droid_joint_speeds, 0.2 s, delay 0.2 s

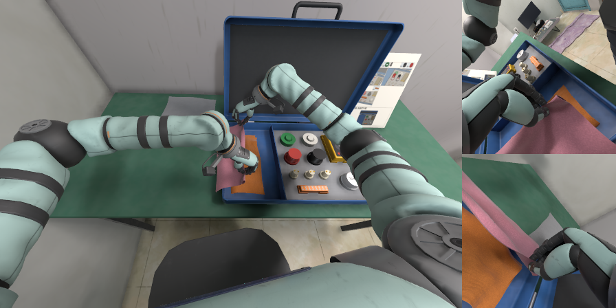R joints 57 45 -34 84 113 -89 -17, 555 -157 882, 1 0 -100, 20 98 0, 0, tips 13 34 103, 18 45 105, 4 47 103. L joints 84 27 -76 105 99 -59 7, 349 -114 883, 0 0 -100, 21 98 0, 0, tips 13 -35 102, 17 -46 104, 4 -45 104. Torso joints 216. Base. Head -12 49. Camera 150 -17 1324, 52 -13 -85, -20 -98 3

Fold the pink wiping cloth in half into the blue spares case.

[-0.14, 0.06, 0.06, -0.02, 0.02, 0.03, -0.17, 1.00, 0.000, 0.000, 0.000, 0.000, 0.000, 0.000, 0.000, 0.000, 0.000, -0.04, -0.20, -0.05, -0.17, -0.12, 0.05, 0.01, 1.00, 0.000, 0.000, 0.000, 0.000, 0.000, 0.000, 0.000, 0.000, 0.000, 0.000, 0.000, 0.000, 0.00, 0.00, 0.00]
